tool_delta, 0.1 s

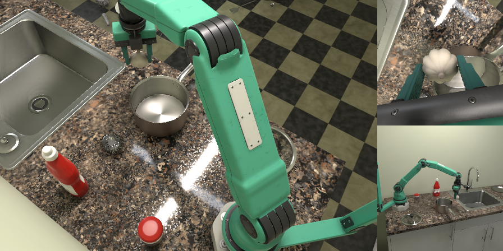R -125 637 628, 0 100 1, 98 0 18, 55. Camera 791, 3 85 53, 100 -4 0

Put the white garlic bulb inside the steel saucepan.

R436527489500499500491
